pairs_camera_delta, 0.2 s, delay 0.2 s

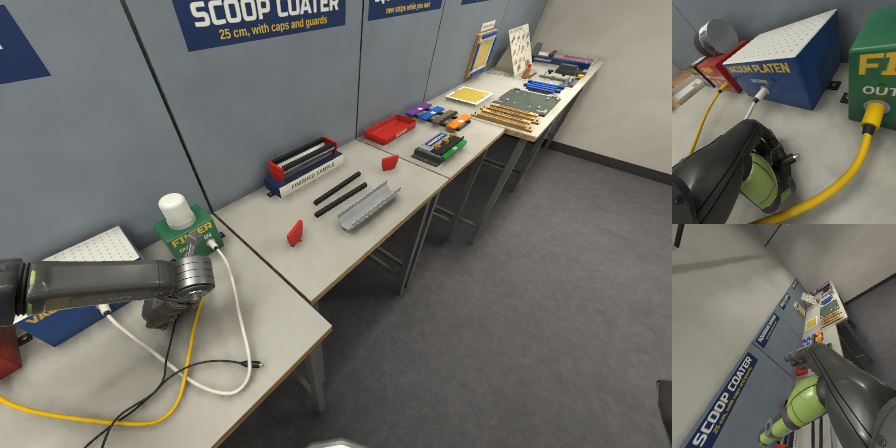R 146 -308 282, -66 -36 66, 74 -44 50, 96, tips 15 -12 123, 21 106 124, 4 106 125, -13 107 122, -28 104 102. L -368 205 635, -4 56 83, 98 -13 13, 0, tips 19 -35 106, 19 -55 107, 7 -45 63, -10 -41 57, -22 -41 51. Base. Camera 1403, 0 -72 -69

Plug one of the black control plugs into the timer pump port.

R: position x=+0 y=+0 z=+0 | L: position x=-1 y=-13 z=-15 rotation rx=+0.6 ry=+0.5 rz=-1.3 grip=+1 thumb thumb_x=+1 thumb_y=-19 thumb_z=-14 index index_x=+6 index_y=+22 index_z=-18 middle middle_x=+0 middle_y=+0 middle_z=+0 ring ring_x=-1 ring_y=-1 ring_z=-1 little little_x=+0 little_y=+0 little_z=+0 | base forward=+0 left=+0 turn_left=+0.0
